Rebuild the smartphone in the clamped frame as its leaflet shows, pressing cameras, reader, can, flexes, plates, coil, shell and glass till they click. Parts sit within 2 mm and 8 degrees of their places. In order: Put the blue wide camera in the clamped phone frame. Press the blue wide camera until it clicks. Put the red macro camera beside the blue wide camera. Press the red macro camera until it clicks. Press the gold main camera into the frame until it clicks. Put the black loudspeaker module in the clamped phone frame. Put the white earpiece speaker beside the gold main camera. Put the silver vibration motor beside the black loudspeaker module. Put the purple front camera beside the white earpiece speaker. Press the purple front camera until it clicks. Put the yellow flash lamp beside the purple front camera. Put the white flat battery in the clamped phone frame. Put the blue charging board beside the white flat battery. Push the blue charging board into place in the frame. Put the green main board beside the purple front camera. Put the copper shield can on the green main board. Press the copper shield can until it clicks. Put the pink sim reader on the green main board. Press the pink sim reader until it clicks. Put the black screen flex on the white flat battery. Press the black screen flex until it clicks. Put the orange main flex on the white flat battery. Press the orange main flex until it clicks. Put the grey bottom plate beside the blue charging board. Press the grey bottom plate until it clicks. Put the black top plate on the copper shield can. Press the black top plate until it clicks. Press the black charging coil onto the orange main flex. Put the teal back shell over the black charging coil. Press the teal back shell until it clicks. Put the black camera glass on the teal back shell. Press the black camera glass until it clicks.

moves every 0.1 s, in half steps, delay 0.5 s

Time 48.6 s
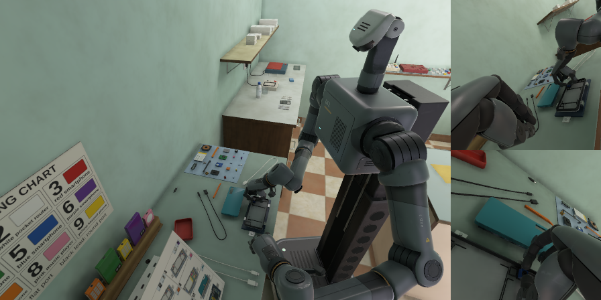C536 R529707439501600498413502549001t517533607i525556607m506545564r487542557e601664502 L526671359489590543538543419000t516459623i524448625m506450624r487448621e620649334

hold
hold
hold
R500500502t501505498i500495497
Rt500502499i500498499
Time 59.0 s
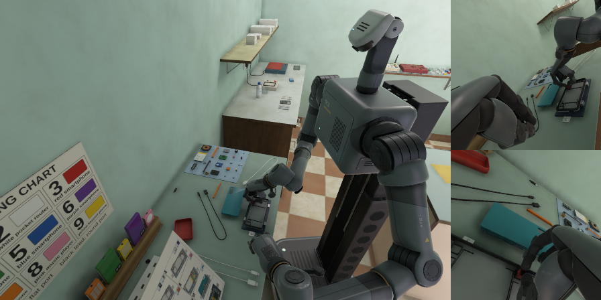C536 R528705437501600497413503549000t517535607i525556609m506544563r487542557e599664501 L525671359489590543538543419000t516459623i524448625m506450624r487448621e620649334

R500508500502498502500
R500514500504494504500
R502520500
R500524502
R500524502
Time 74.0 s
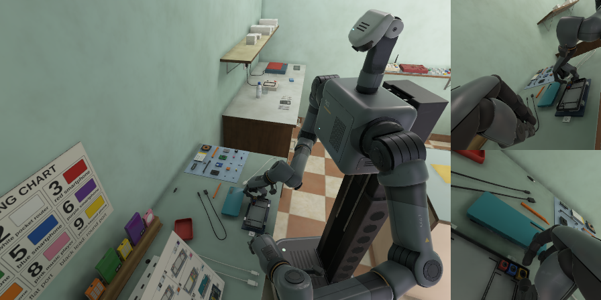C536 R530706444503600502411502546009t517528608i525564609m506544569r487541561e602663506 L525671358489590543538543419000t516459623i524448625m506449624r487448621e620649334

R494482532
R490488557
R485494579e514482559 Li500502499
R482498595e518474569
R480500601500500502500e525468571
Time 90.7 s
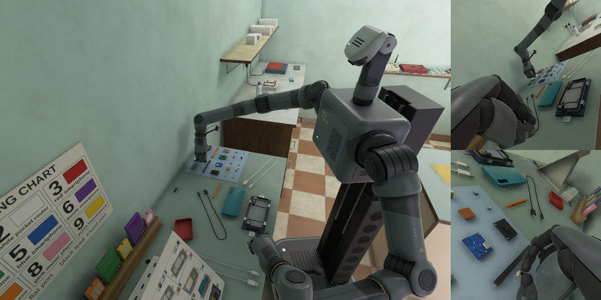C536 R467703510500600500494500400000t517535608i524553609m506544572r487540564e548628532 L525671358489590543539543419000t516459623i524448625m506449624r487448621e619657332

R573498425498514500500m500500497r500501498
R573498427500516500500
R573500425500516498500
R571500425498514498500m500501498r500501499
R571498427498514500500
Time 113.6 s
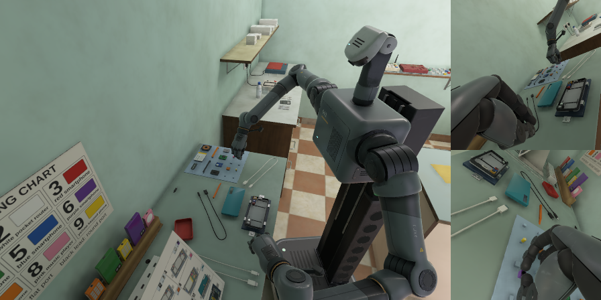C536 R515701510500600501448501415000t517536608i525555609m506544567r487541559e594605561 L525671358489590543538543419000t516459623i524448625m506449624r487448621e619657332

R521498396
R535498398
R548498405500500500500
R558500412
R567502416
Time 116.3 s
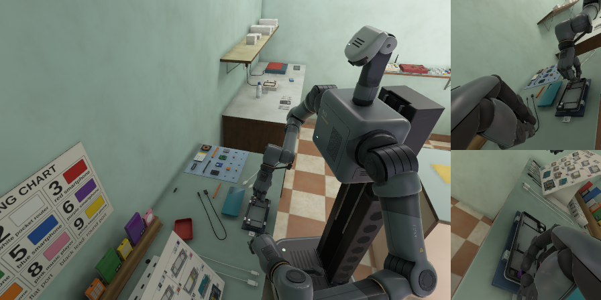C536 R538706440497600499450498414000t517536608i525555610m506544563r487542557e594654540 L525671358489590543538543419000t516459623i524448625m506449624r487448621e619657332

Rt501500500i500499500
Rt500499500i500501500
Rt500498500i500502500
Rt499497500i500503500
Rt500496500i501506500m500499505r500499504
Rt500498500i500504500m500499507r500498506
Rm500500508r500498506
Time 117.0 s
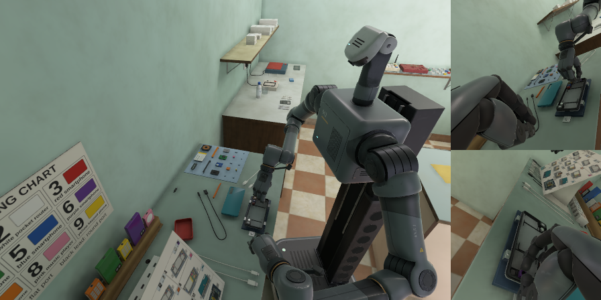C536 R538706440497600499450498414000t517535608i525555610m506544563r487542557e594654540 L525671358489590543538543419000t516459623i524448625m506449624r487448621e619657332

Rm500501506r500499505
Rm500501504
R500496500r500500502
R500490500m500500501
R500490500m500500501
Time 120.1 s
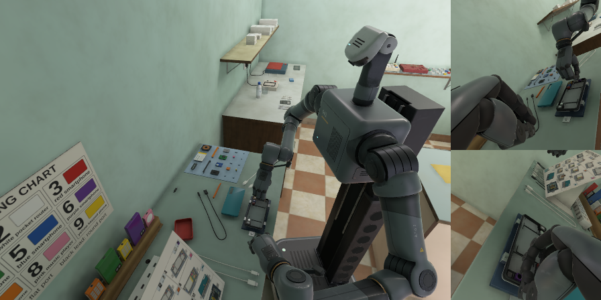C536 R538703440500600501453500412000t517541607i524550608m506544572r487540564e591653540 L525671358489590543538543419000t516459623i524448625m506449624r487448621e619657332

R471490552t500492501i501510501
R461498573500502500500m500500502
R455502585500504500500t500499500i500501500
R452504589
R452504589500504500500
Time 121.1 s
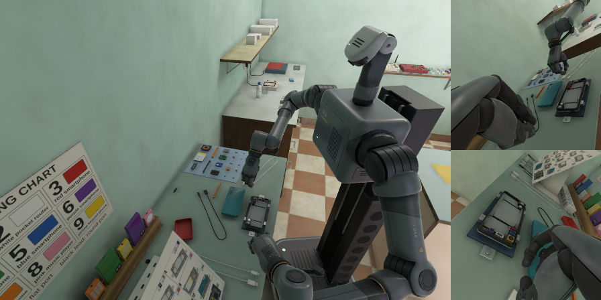C536 R526700463499600500451500413004t517532608i525561609m506544575r487540567e591636553 L525671359489590543538544419000t516459623i524448625m506449624r487448621e619657332

R466508562
R480514537
R491518519
R498512506
hold
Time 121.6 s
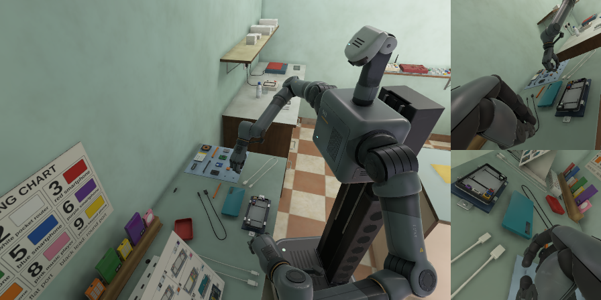C536 R511701490499600501447500415003t517532608i525560609m506544575r487540567e588617559 L525671359489590543538543419000t516459623i524448625m506449624r487448621e619657332

hold
hold
R500506500
R498514500
R498516500
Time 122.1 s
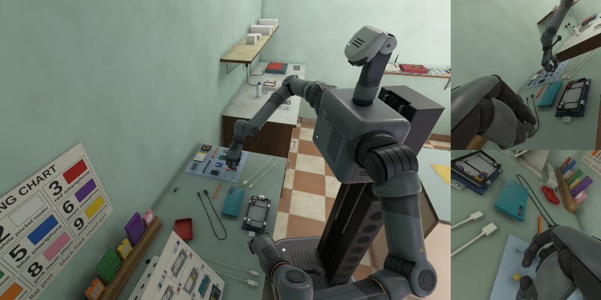C536 R508704495499600501447500415003t517532608i525560609m506544575r487540567e587617559 L525671358489590543538543419000t516459623i524448625m506449624r487448621e619657332

R500514498
R502510500
hold
R500500500
hold
hold
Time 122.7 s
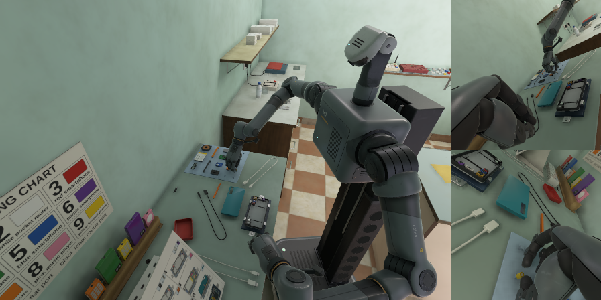C536 R508707495499600501447500415003t517532608i525560609m506544575r487540567e587619559 L525671358489590543538543419000t516459623i524448625m506449624r487448621e619657332

hold
Rt500506500i499495500
hold
Ri499495500
Rt500503500i499495500
Rt500499499i500499499
Rt501501498i500498498m500500499r500500499
Rt502504497i500496497m500500497r500500497
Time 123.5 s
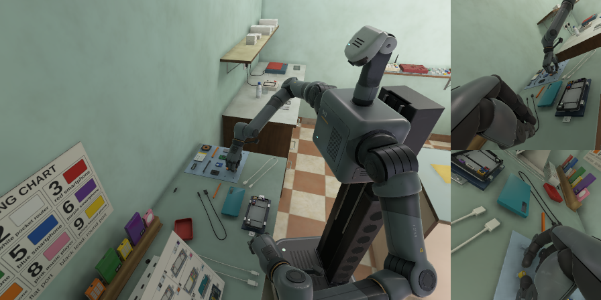C536 R508708495499600501447500415000t517535608i525558609m506544575r487540567e587620558 L525671358489590543538543419000t516459623i524448625m506449624r487448621e619657332

Rt502506497i500495497
R500494500t501506497m500500497r500500497
R502482498m500500497r500500497
R509472485m500500497r500500497
R522470467m500500497r500500497
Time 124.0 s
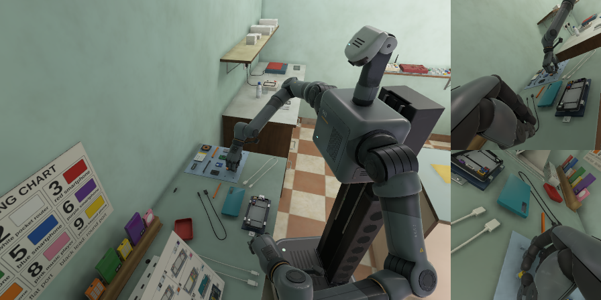C536 R508707495499600501447500415000t517536607i525555609m506544574r487540566e587620558 L525671358489590543538543419000t516459623i524448625m506449624r487448621e619657332

R534476442
R547488421m500500497r500501497
R554496408
R556498406m500500497r500501498
R554498408
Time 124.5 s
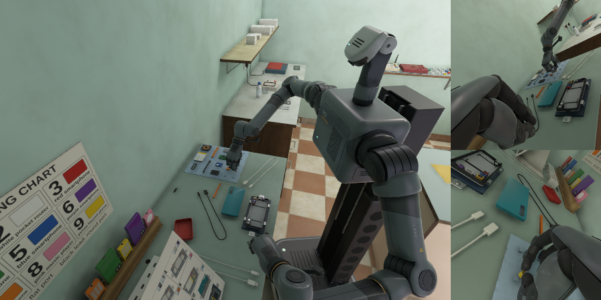C536 R510703493499600501447500415000t516537607i525555609m506544569r487540561e588617559 L525671359489590543538543419000t516459623i524448625m506449624r487448621e619657332

R552498408
R554498406m500501499r500501499
R556498406
R551498415
R543500427
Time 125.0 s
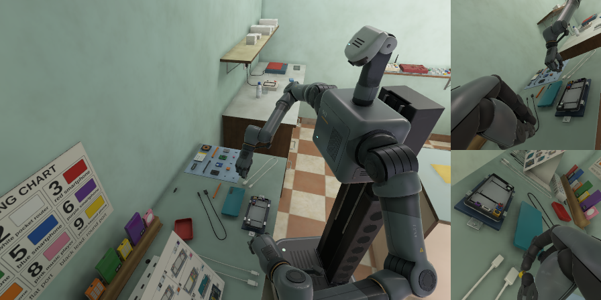C536 R523701470499600501447501415000t516537607i525555609m506544565r487541558e592631555 L525671358489590543538543419000t516459623i524448625m506449624r487448621e619657332

R533506446
R518516469
R507518488
hold
hold
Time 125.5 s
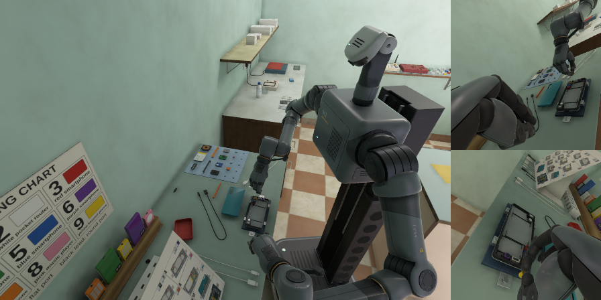C536 R538700445499600501447501415000t516537607i525555609m506545564r486542557e594651542 L525671358489590543538543419000t516459623i524448625m506449624r487448621e619657332

R500500500
hold
R500500500502500498500
R500502500508500497500
R500506498510500499500
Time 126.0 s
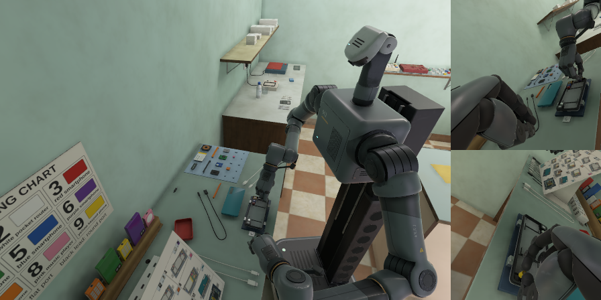C536 R541703439499600501447501415000t516537607i525555609m506545564r486542557e595655539 L525671358489590543538543419000t516459623i524448625m506449624r487448621e619657332

R500512498
R500512500502500500500
R500508500
R500506500
hold
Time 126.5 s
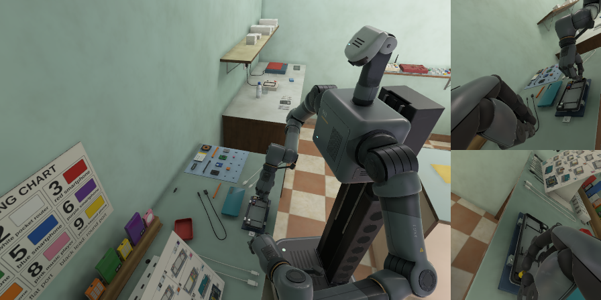C536 R541704439500600505447504415000t516537607i525555609m506545564r486542557e593655538 L525671359489590543538543419000t516459623i524448625m506449624r487448621e619657332

hold
hold
Rt501503499i500497499
Rt501500500i500499500
Rt500499500i500501500
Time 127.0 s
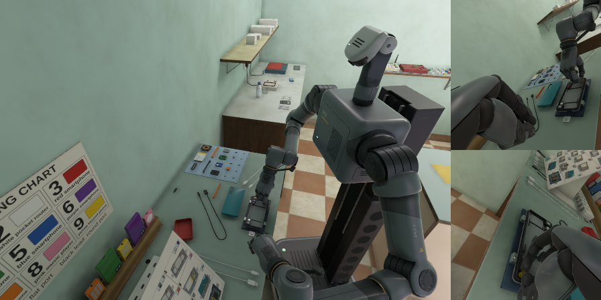C536 R541706439500600506447506415000t516537607i525555609m506545564r486542557e593656537 L525671358489590543538543419000t516459623i524448625m506449624r487448621e619657332

Rt500498500i500502500
Rt499497500i500503500
Rt500492500i501509500m500499505r500499504
Rt500488501i501513500m500500506r500498506
Rt501484500i502516500m500500506r500498508
Rt501486504i501517504m500500506
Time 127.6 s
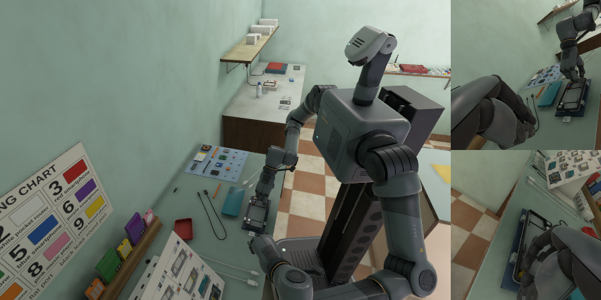C536 R541706439500600506447506415000t517536607i525555609m506545564r486542557e593656537 L525671358489590543538543419000t516459623i524448625m506449624r487448621e619657332

Rt500483511i501517511r500500504
Rm500499503
Ri501507506
Ri501509504m500500501
Ri501510503m500500501
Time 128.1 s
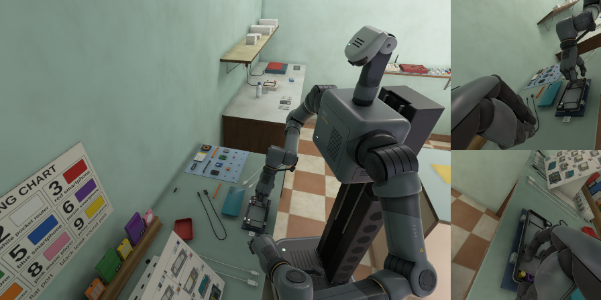C536 R541706439500600506447506415021t517521608i526572609m506545570r487540564e593656537 L525671358489590543538543419000t516459623i524448625m506449624r487448621e619657332

R500504500i501511502
R500494502i501512502
R493480509i501511501
R477464520i501510500
R461468541i500499499
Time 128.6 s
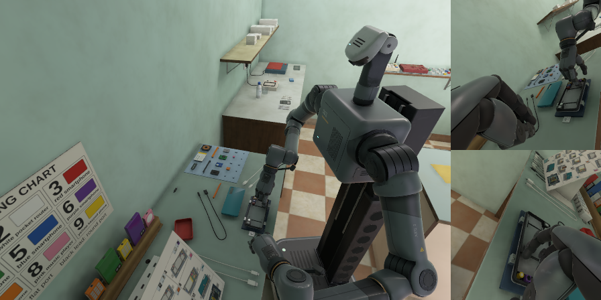C536 R541705439500600505447504415039t517506619i527580620m506544575r487540566e593656537 L525671359489590543538543419000t516459623i524448625m506449624r487448621e619657332

R442484562500498502500i499495499
R431496575i499494499
R427500579498498502500
R427500577498498502500
R425500577500498502500
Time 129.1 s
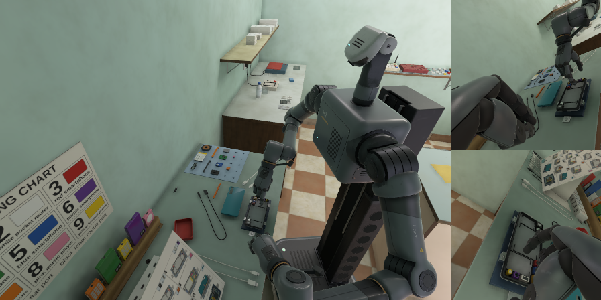C536 R538699442500600506447505415046t517506619i528593621m506544575r487540566e591654539 L525671358489590543539544419000t516459623i524448625m506449624r487448621e619657332

R427500577500498502500
R427500577500498502500
R427500579500498502500
R427500577500498502500
R427498577498498504500
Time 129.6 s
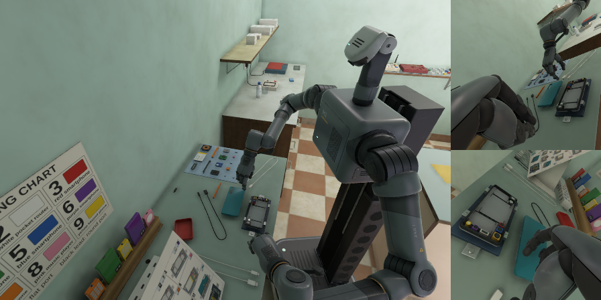C536 R519698463498600505449504414042t517506619i527587620m506544575r487540566e587639550 L525671358489590543538543419000t516459623i524448625m506449624r487448621e619657332

R427498577
R427500577500498502500
R427500577500498502500
R427500577500498502500
R427500575500498502500
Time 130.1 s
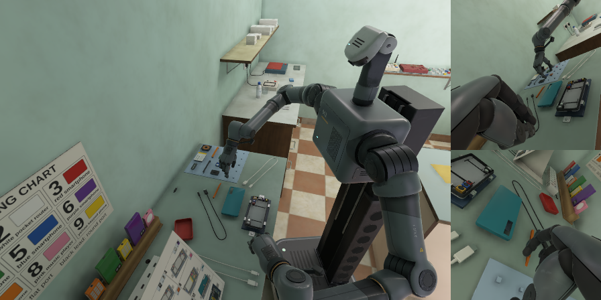C536 R498698485496600505451502413042t517506619i527587620m506544575r487540566e581628554 L525671359489590543538543419000t516459623i524448625m506449624r487448621e619657332

R427500577500498504500
R427500579500498504500
R433500572500498502500
R440502562502498502500
R457508545502498502500
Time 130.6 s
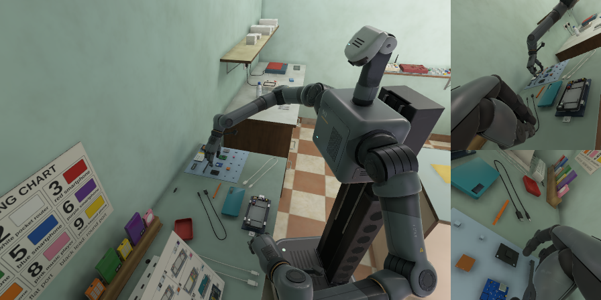C536 R478698506494600503452500412042t517506619i527587620m506544575r487540566e573627551 L525671359489590543538543419000t516459623i524448625m506449624r487448621e619657332

R476516526
R491516513
hold
hold
hold
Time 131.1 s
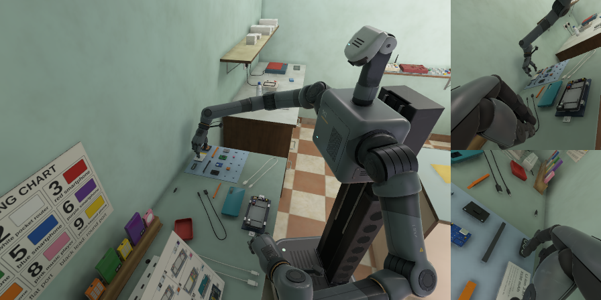C536 R459698525492600502454498411042t517506619i527587620m506544575r487540566e558630541 L525671359489590543539543419000t516459623i524448625m506449624r487448621e619657332

Ri500501501
Rt500496502i500505503
Rt500489504i501511504
Rt500484503i501514503
Rt500486501i501512501
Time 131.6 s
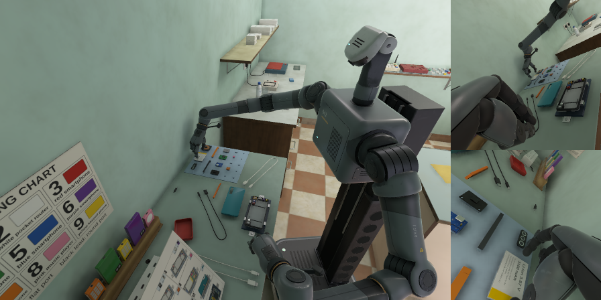C536 R457701527492600503454499411042t517506619i527587620m506544575r487540566e554630537 L525671358489590543538543419000t516459623i524448625m506449624r487448621e619657332

hold
hold
hold
hold
hold
hold
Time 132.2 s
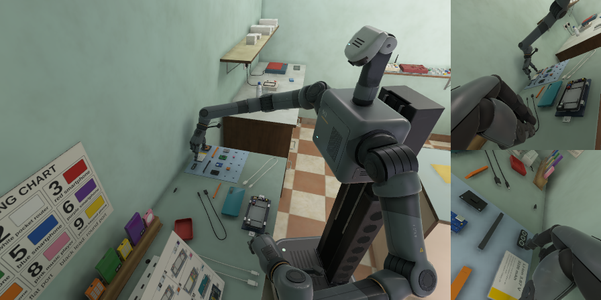C536 R457701527492600503454499411069t516488622i529604624m506544575r487540566e554630537 L525671358489590543538543419000t516459623i524448625m506449624r487448621e619657332

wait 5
R500502500t501503501i500499500
R500506500t500512502i499494501
R500510498t500517501i499489500
R500508498502500500500t500514500i499491499
R500504500t500503500
Rt500502500
Rt500503500
Rt501508500i500496501m500500499r500500499
Rt500501500i500497500m500501500r500500501
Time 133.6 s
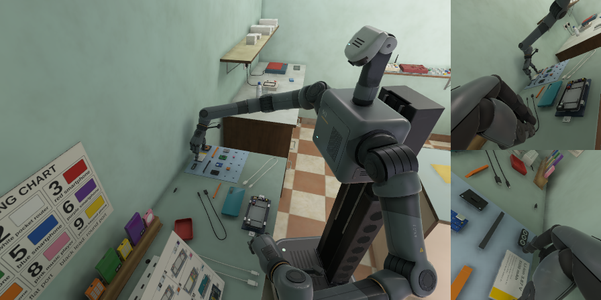C536 R457702527492600503454499411054t517499624i528595627m506544575r487540566e554631536 L525671358489590543538543419000t516459623i524448625m506449624r487448621e619657332

Rt500502500i500496500m500500499r500499500
Rt500497500i500500499m500500501r500500501
hold
Ri500501500
R500506500
R500512500
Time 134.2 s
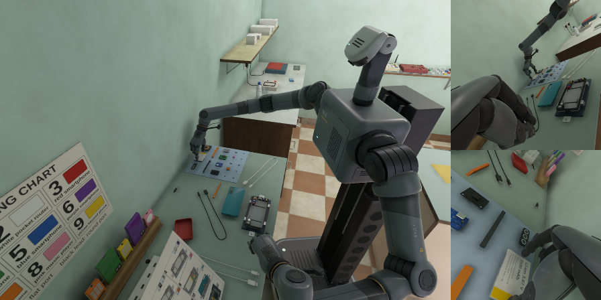C536 R457702527492600504454500411041t517507624i527586625m506544575r487540567e554631536 L525671358489590543538543419000t516459623i524448625m506449624r487448621e619657332

hold
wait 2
R502502500t500501500i500496500
Rt500503500i500494500
hold
Rt500503500i500495500
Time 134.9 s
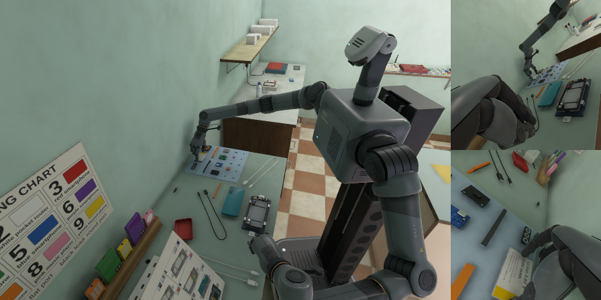C536 R457704527492600504454499411043t517506624i527587625m506544575r487540567e553632536 L525671358489590543538543419000t516459623i524448625m506449624r487448621e619657332

Rt500503500i500495500
Ri500495500
Rt500503500i500495500
Rt500502500i500496500m500500499r500500499
Rt500509500i499490499m500500497r500500497
Rt501515499i499485498
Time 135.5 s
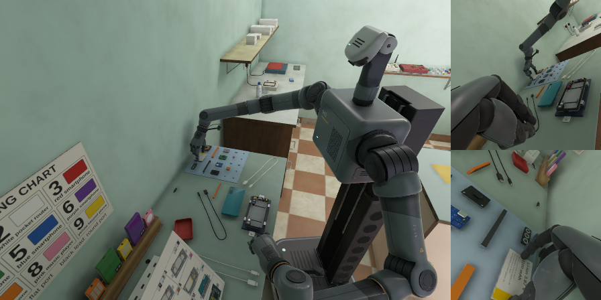C536 R457704527492600504454499411037t517509624i527581625m506544575r487540567e553632536 L525671358489590543538543419000t516459623i524448625m506449624r487448621e619657332

R500500502i499484498m500500497r500500497
R500490500m500500497r500500497
R502478496m500500497r500500497
R514470475m500500497r500500497
R533470452m500500497r500500497
R550482431500500502500e553490545
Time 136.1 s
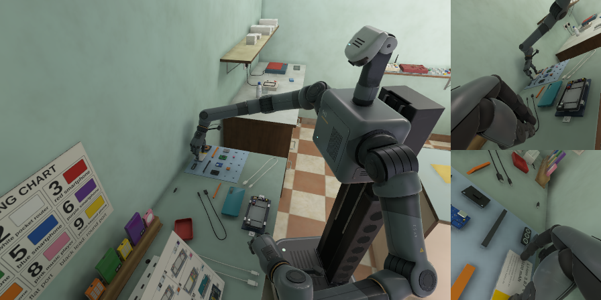C536 R458704527492600503454499411036t517509624i527580625m506544572r487540564e553632536 L525671358489590543538544419000t516459623i524448625m506449624r487448621e619657332

R559492416m500500497r500501497
R562498410500500500500
R562500408m500500497
R562498408500500500500m500501498r500501499
R562498408500500502500
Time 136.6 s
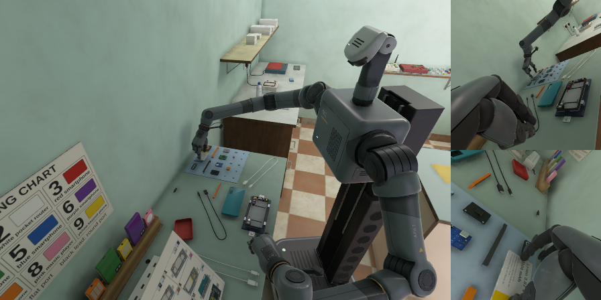C536 R462698520491600504454500411036t517509624i526579625m506544568r487540560e559630542 L525671359489590543538543419000t516459623i524448625m506449624r487448621e619657332

R562498408
R562498408
R562498410500500500500
R562498410
R562498410
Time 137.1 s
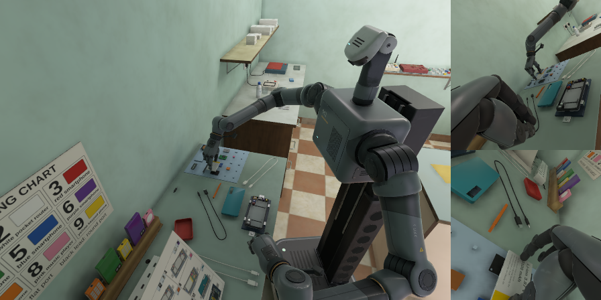C536 R479698495491599505454500411036t517509624i526579625m506545564r487542557e571629549 L525671358489590543538543419000t516459623i524448625m506449624r487448621e619657332

R560498410502498502500
R560498410
R560498410
R560498410
R562498410500500502500
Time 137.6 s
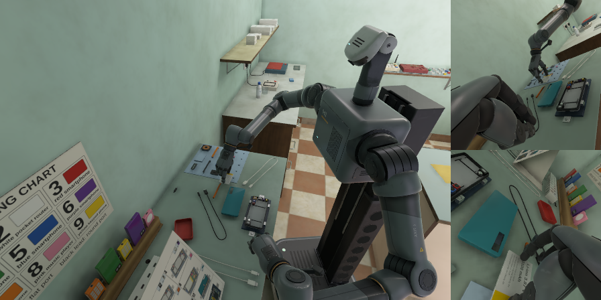C536 R496697470490599506454500411036t517509624i526579625m506545564r487542557e575634549 L525671358489590543538543419000t516459623i524448625m506449624r487448621e619657332

R562500410
R560498412
R553500422502500500500
R544504437
R527512458
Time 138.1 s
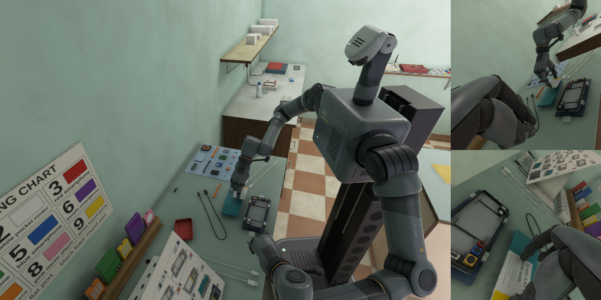C536 R515697442488599507454501411036t517509624i526579625m506545564r487542557e576650537 L525671358489590543538543419000t516459623i524448625m506449624r487448621e619657332

R515516479
R506512494
hold
hold
R500500500
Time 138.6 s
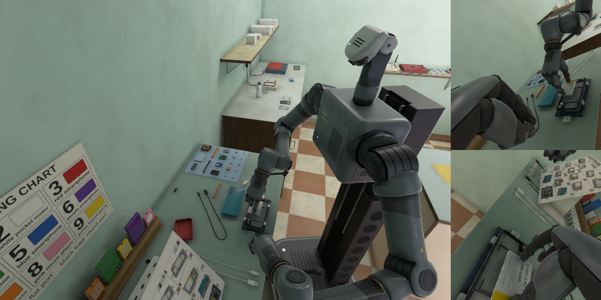C536 R528698423488599509454502411036t517509624i526579625m506545564r487542557e576661523 L525671358489590543538543419000t516459623i524448625m506449624r487448621e619657332

hold
R498504498
R496506498
R498506498
R500506500
R500506500
